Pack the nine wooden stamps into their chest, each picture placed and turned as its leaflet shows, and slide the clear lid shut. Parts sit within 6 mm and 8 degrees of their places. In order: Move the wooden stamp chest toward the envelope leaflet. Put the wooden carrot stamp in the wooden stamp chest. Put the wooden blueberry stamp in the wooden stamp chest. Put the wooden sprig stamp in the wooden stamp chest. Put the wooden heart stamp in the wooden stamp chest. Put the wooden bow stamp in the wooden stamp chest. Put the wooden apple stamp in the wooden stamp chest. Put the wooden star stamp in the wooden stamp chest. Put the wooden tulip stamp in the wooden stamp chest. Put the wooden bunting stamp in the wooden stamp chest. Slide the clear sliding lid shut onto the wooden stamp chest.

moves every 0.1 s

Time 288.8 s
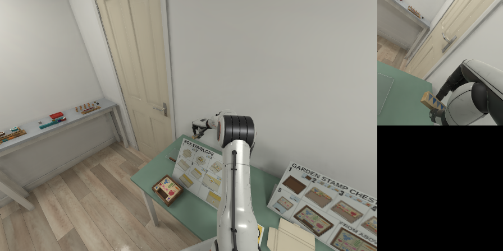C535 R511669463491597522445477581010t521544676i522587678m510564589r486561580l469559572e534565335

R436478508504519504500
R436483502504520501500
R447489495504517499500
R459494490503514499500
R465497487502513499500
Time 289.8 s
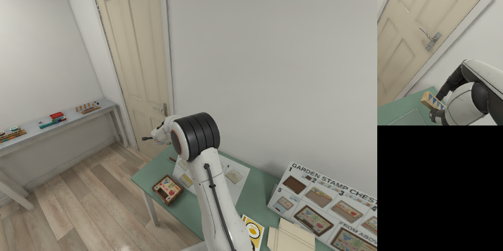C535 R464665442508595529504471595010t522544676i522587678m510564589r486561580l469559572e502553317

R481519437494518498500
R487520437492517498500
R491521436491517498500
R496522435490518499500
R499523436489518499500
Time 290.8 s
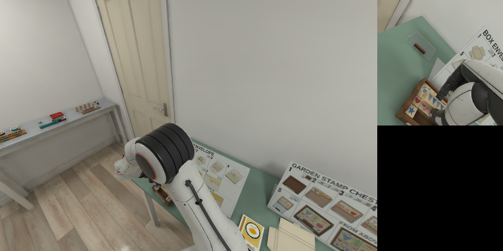C535 R458690372518598490564496576010t522544676i522587678m510564589r486561580l469559572e486553304

R504513471492508499500
R502507485495504499500
R502502495
R502500499498500500500
hold
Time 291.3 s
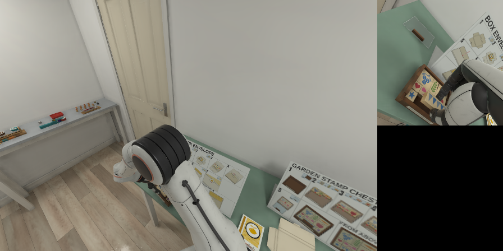C535 R459693366518597483568500573010t522544676i522587678m510564589r486561580l469559572e484554304

hold
R501501500
R500502501500499501500
R500503501
R501504501
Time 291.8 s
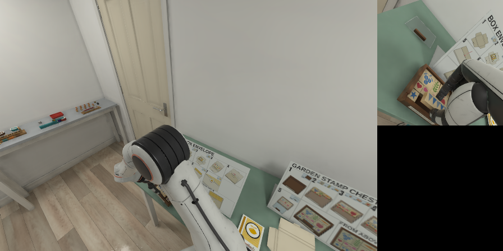C535 R458694366518597483568500574010t522544676i522587678m510564589r486561580l469559572e484555305

R501507501501499500500
R501509500
R501509499
R501508500
R501505500
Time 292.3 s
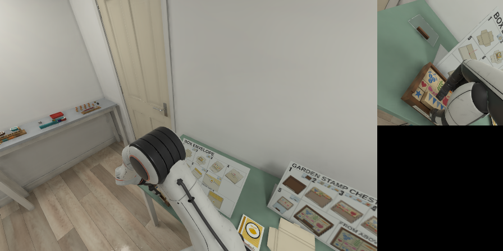C535 R458699366518597484567500574010t522544676i522587678m510564589r486561580l469559572e482557306

R501502500
R501502499
hold
hold
Rt501506498i501494498
Rt500502500i500499500
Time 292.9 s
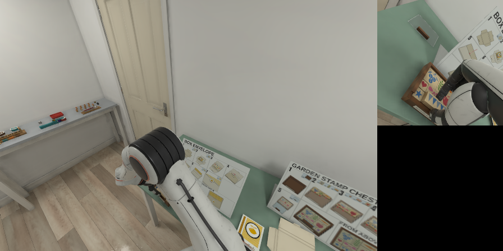C535 R458699367518597484567499574010t522544676i522586678m510564589r486561580l469559572e481558307

R502500499t500499500i500501500
R502497499t500499500i500502500
R502494500t500499500i500503500
R501492500t500498500i499503500
Rt500497500i499505500m500498504r500498503l501498503
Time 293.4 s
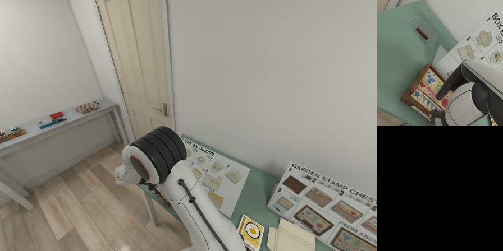C535 R459698367518597484567500574013t521542677i522589678m510564589r486561580l469559572e483557306

R501498499t500498500m500499506r500496505l500499505
Ri500502500m500497508r500498509l501496506
Rm499500509r500500506l501498507
Rr500500503l500500504
Rm499502505r500500503l500501504
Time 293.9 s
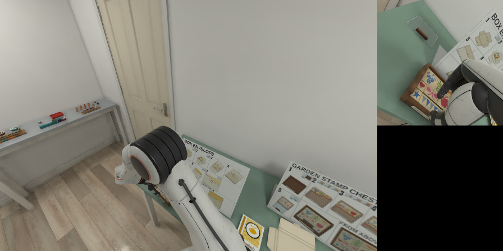C535 R458697366518597484567500574017t521540677i522594678m509561601r486558589l469556581e483556306

R502499500m500500503r500500503
R503499500m500500503r500500503
Rm500500503r500500502l501499501
Rr500499502l501499501
hold
hold
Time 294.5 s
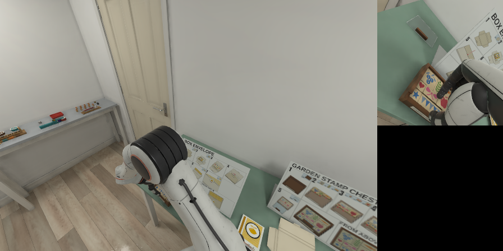C535 R459697367518597484567500574017t521539677i522594678m509561605r486557593l470555585e483556306

R500492505t500495500i500505500
R499485513501499500500t500489500i500510500
R496484529501496499500t500485500i499514500
R494488543502495498500
R494493555503493497500t500495500i500505500
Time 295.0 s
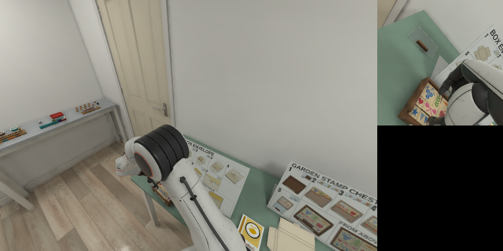C535 R457691379521597486564497577039t521525677i521608678m509562606r486557594l470555585e483558309

R494496560503492497500
R496498564503492496500
R499501564504492496500
R506504562505495496500
R514505560505498497500
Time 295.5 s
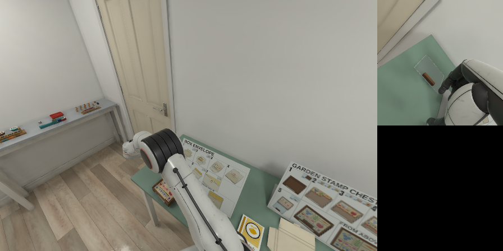C535 R456691414530595493553490584041t521524677i522609678m509562606r486557594l470555585e480572324

R521508553505501500500
R525509543505504502500
R522508529504504502500
R516507519504503502500
R508504509
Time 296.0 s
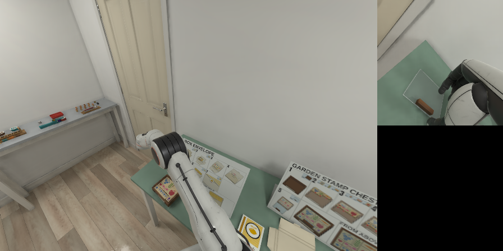C535 R467696435529596496557486581040t521524677i522609678m509562606r486557594l470555585e483582334

hold
R501498499501500500500
hold
R501500500t501505500i500496500
R500504500t501511500i500491500
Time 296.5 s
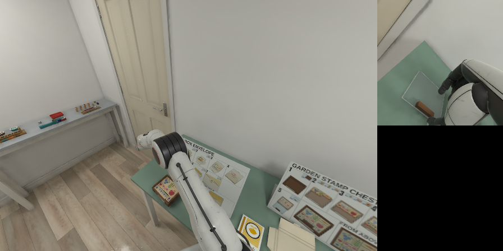C535 R467697436528596497558485580036t521527677i522607678m509562606r486557594l470555585e483583335

R500509500t500513500i500487500
R500512500500499500500t500512500i500487500
R500513500t500502499i500496499
R501512500t500507498i500492498m500500497r500501498l500501498
R501509500t500503500i500497500m500501500r500500501l501500500
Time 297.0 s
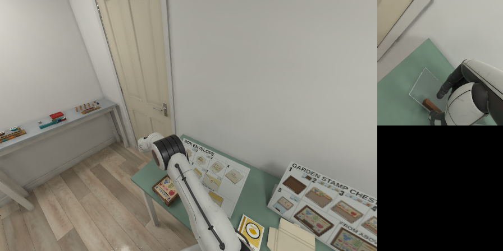C535 R467703436529596497557485581014t522541675i522591677m509562604r486557593l470556584e482587336

R501507499t500501501m500500501r500500501l500500501
R501504499t500497501i500501500l500500501
Rt500505499i500493498m500500499r500500498l500500499
R501500499t501511497i501488497m500499495r500500496l501500496
Rt501513497i501487497r500500496l501501496
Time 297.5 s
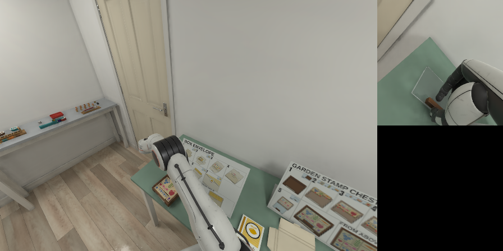C535 R467705436528596497557485581006t522546675i522585676m509562603r486557592l470555583e482588337

Rt500496502i499506502m500500502r500500502l500500502
Rt499493502i499508502
Rt499500500i500500501m500501502r500500501l500500501
Rt501510497i502489497m500500496r500500496l501501496
Rt501513496i502486496
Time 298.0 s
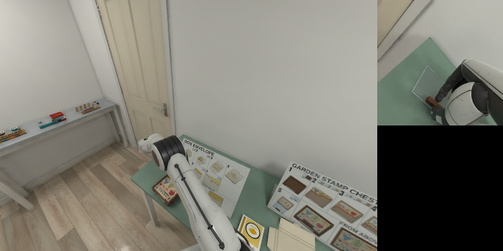C535 R467705436528596497557485581000t522550675i523581676m509562602r486557590l470556581e482588337

Rt501510498i501490497m500500495r500500496l501501496
Rm500500495r500500496l501501497
Rr500501496l501501497
Rt501510497i502491497m500500496r500501496l500501497
Rm500500496r499501496l500501497
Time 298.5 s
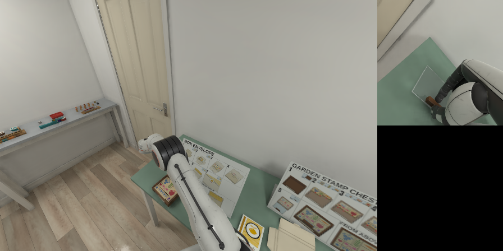C535 R467705436528596498557485581000t522551675i523580676m509562595r486558584l470558576e482588337

Rt501510497m500500496r499501496l500501497
Ri501490497m500500496l500501497
Rt501507498i501493498
Rt500503499i500498499m500500501r500500501l500500501
Rt500499500i500501500m500500503
Rt500499500i500501500
